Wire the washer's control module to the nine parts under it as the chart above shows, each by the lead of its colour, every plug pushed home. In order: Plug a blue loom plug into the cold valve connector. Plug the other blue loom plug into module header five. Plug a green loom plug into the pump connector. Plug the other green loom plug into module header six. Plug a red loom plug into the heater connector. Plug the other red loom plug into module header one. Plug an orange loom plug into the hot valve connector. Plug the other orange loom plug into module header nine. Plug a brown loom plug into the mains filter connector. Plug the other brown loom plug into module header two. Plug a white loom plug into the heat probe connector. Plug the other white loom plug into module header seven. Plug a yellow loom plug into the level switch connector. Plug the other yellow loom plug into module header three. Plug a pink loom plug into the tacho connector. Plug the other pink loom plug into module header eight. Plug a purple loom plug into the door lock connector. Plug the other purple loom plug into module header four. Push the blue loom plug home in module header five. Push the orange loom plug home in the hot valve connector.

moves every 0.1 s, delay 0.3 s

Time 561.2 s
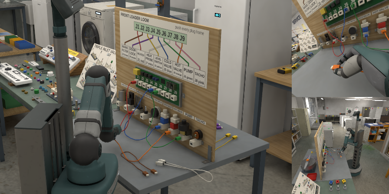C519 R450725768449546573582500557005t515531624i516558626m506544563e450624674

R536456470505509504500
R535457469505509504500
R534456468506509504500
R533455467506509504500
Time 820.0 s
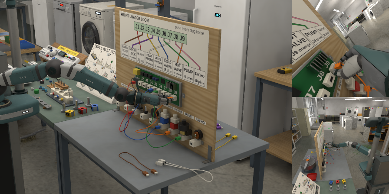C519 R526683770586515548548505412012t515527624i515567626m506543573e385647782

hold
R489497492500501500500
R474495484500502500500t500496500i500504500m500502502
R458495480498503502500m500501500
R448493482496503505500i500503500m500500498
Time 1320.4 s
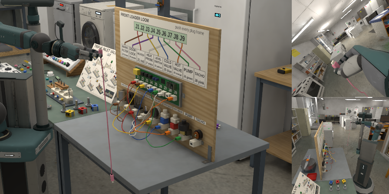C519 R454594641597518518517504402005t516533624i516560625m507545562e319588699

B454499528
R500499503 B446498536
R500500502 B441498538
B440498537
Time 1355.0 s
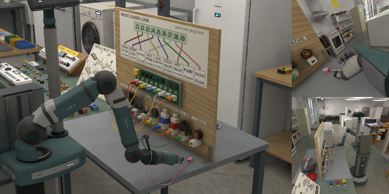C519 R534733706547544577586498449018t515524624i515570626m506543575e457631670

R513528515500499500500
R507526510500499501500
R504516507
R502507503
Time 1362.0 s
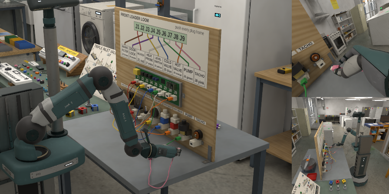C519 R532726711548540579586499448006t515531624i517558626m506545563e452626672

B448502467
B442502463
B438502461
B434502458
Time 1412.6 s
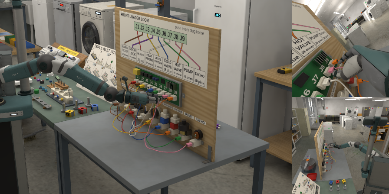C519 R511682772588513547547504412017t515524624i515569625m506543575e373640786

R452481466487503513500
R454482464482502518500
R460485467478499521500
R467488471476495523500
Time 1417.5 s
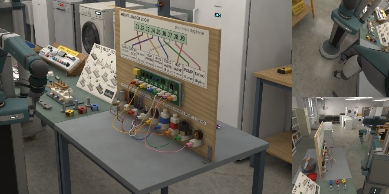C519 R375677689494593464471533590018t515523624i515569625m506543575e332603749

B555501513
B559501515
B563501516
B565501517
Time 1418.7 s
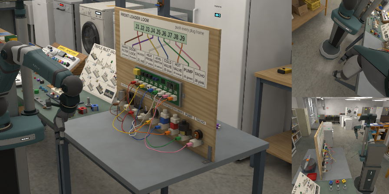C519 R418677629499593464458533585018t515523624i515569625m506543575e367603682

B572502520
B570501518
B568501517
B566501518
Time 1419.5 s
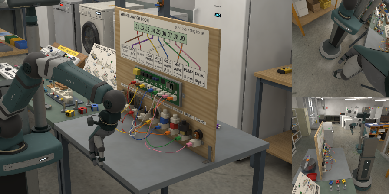C519 R458677586503593464449533579018t515523624i515569625m506543575e401603633

B547501512
B543501511
B538501509
B533501508
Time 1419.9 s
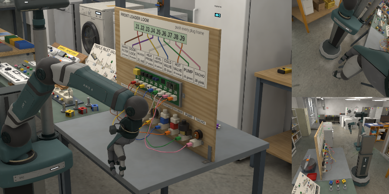C519 R474677573505593464445533577018t515523624i515569625m506543575e417603614

B527500506
B522500504
B516500504
B511500505
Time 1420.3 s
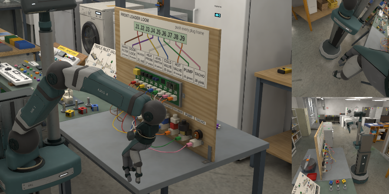C519 R487677562506593464443533575018t515523624i515569625m506543575e428603602

hold
B503500504
B505500507
B509500511
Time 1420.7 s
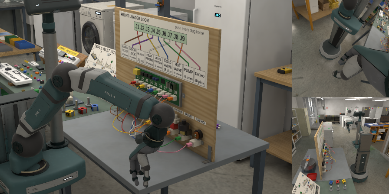C519 R493677556506593464442532574018t515523624i515569625m506543575e433603597

B514501515
B518501519
R500500500 B523501522
B527501525
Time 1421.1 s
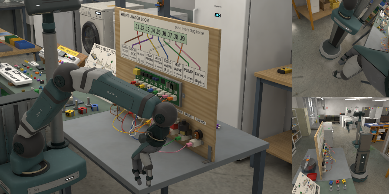C519 R496677556507593464440533573018t515523624i515569625m506543575e435603596

R501500500 B531501530
B535501535
B538502539
B542502543
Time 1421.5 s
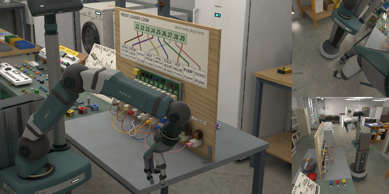C519 R505677557509593465436533569018t515523624i515569625m506543575e443603592

B546502546
B550502550
R500501500 B552503554
R500500501 B555503558
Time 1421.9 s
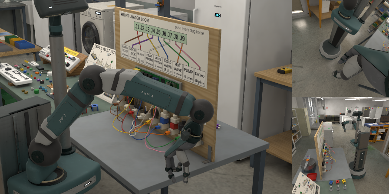C519 R526677561514593466427533560018t515524624i515569625m506543575e458603588

B558503560
B561504563
B564504567
B566505568
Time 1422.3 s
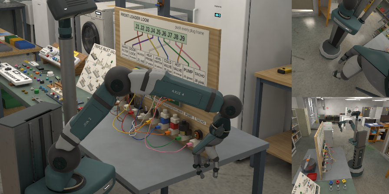C519 R551677569519593469418533548018t515523624i515569625m506543575e480603584

B568505570
B569505571
B570505571
B572506574
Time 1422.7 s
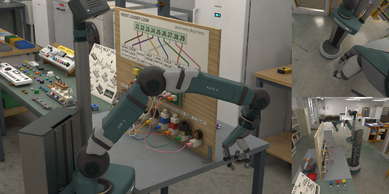C519 R579677584525593473410533530018t515523624i515569625m506543575e506603585

R500500501 B574506575
B574506575
B574506575
B575506576
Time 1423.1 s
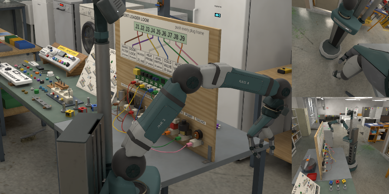C519 R603677604530593479406533512018t515523624i515569625m506543575e535603592

B575506575
B575506575
B574505573
B574505572
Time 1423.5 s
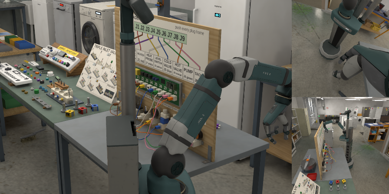C519 R628677639534593488406533486018t515523624i515569625m506543575e562603607

B573505573
B571505572
B569505569
B568504568
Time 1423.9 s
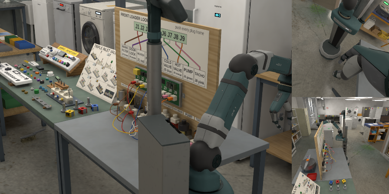C519 R642677674536593496412533465018t515523624i515569625m506543575e586603627

B566504565
B564504564
B562504562
B559503559
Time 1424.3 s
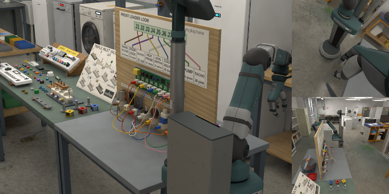C519 R647677709536593504422533446018t515523624i515569625m506543575e603603651

B556503555
B553503553
B550502550
R500500499 B547502545
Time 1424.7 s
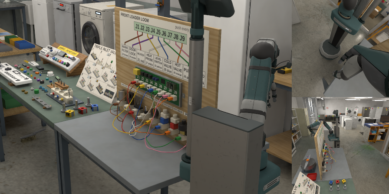C519 R645677741535593511435533432018t515523624i515569625m506543575e613603675

B543502543
B540502540
B536501534
B532501529
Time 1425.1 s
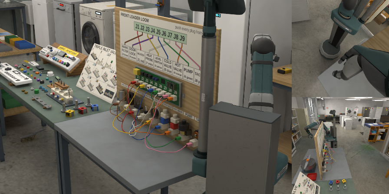C519 R639677766532593517446533422018t515523624i515569625m506543575e618603696

B528501527
B524501523
R500500500 B519500518
R502500500 B515500514
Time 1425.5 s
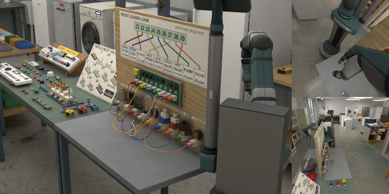C519 R632677783530593520456533416018t515523624i515569625m506543575e620603711

B511500511
B507500508
hold
hold
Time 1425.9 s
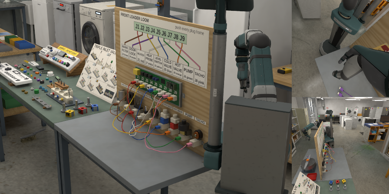C519 R628677792529593522461533414018t515523624i515569625m506543575e620603720

B501500504
B503500505
B504500505
R500500500 B504500504
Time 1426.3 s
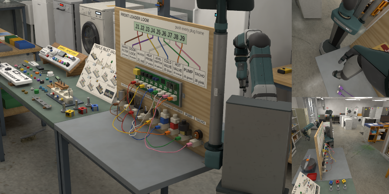C519 R628677794529593522462533413018t515523624i515569625m506543575e620603721

B505500505
B506500506
B506500507
B507500507
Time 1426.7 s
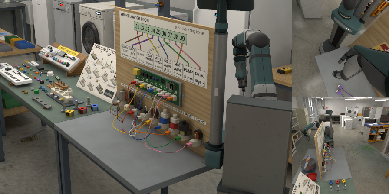C519 R626677795528593523463533413018t515523624i515569625m506543575e620603723

B508500508
B509500508
B509500509
B509500510
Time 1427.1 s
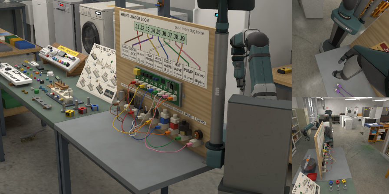C519 R624677798528593524465533412018t515523624i515569625m506543575e620603725

B510500510
B510500510
B511500511
B511500511
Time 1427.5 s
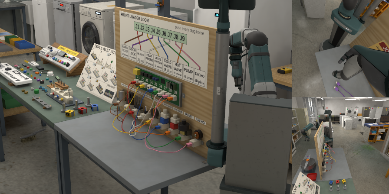C519 R622677802527593524468533411018t515523624i515569625m506543575e619603729

B511500511
B510500511
B510500512
B510500511
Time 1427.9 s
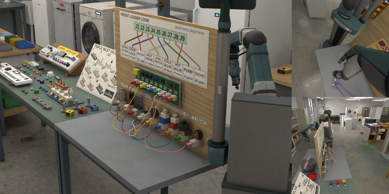C519 R619677806526593525471533410018t515523624i515569625m506543575e619603733

B511500511
B510500510
B510500510
B509500509
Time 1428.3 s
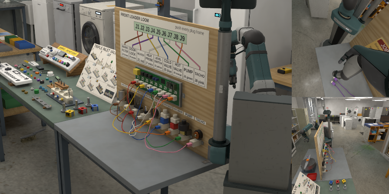C519 R616677810526593526473533409018t515523624i515569625m506543575e618603738

B508500509
B507500509
B507500508
B507500507
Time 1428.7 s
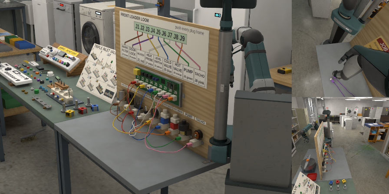C519 R613677815525593527476533408018t515523624i515569625m506543575e618603742

B506500506
B505500505
B504500504
B503500504
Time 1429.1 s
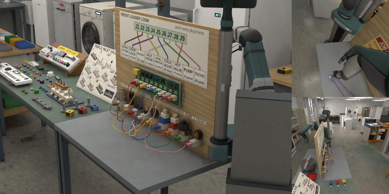C519 R611677817524593527478533408018t515523624i515569625m506543575e617603745

hold
hold
hold
hold
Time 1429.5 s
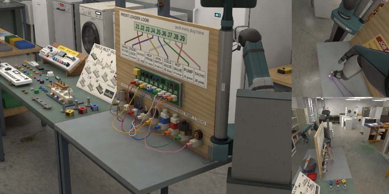C519 R610677819524593528479533408018t515523624i515569625m506543575e616603746

hold
hold
hold
hold
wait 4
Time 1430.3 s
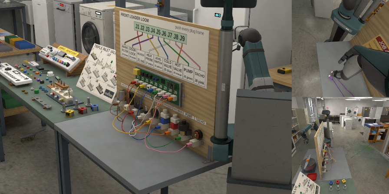C519 R609677819524593528480533408018t515523624i515569625m506543575e616603746

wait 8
R494511503499500499500
R487524507498500498500
R479536511497500497500
R474544513497501497500
R472549514497501496500
R472550515496501496500
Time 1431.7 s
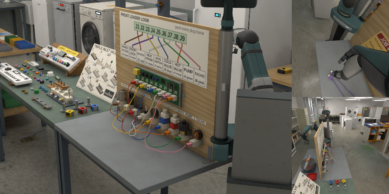C519 R605684821525593526480531407018t515523624i515569625m506543575e615605750

R473550515497501496500
R474547513497501496500
R479537510498501497500
R485527508499501498500
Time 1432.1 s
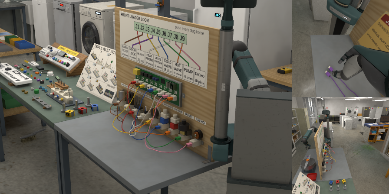C519 R593705827531593519480526406018t515523624i515569625m506543575e606621763

R493514505
R498504501
R500500500
hold
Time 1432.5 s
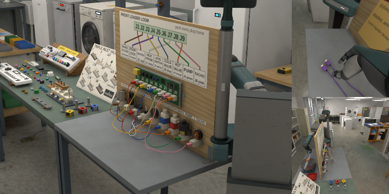C519 R586719831536592516480524405018t515523624i515569625m506543575e599639771

hold
R504510495495501498500
R507521490489502495500
R509529488485502493500
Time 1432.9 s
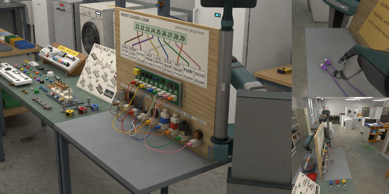C519 R585720832536592516480524405018t515523624i515569625m506543575e598640772

R510533487484502493500
R509535488487502494500
R507533491492502496500
R506524494496502498500
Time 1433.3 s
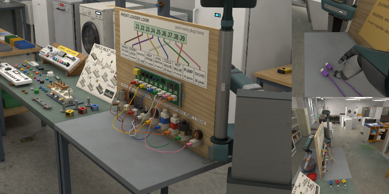C519 R588730827543590499479509403018t515524624i515569625m506543575e598651775

R506513497
R507506497500501500500
R508502496500501500500
R505500498
